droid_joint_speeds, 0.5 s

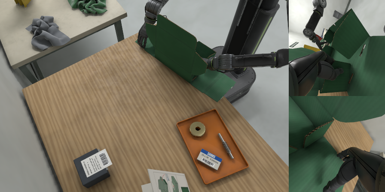R joints 30 24 -36 84 29 -71 8, 559 -164 802, -14 -11 -98, 92 35 -17, 81, tips 12 -11 103, 18 89 104, 3 92 104, -10 91 102, -24 88 86. L joints 36 57 -64 101 91 -31 -78, 481 173 825, 44 -10 -89, 1 99 -11, 0, tips 21 -38 103, 17 -46 105, 4 -41 103, -9 -36 100, -23 -48 91. Torso joints 754. Base. Camera 1035 694 1872, -21 -45 -87, -85 52 -6

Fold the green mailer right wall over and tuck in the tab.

[-0.27, 0.13, 0.02, 0.43, -0.21, -0.16, 0.47, 0.00, 0.000, 0.000, 0.000, 0.000, 0.000, 0.000, 0.000, -0.004, 0.001, 0.000, 0.000, 0.000, 0.000, 0.000, 0.000, 0.01, -0.03, 0.02, -0.06, 0.04, -0.03, -0.06, 1.00, 0.000, 0.002, 0.003, 0.000, 0.002, -0.003, -0.001, 0.002, -0.001, -0.001, 0.003, -0.002, 0.000, 0.000, 0.000, 0.001, 0.000, 0.000, 0.000]
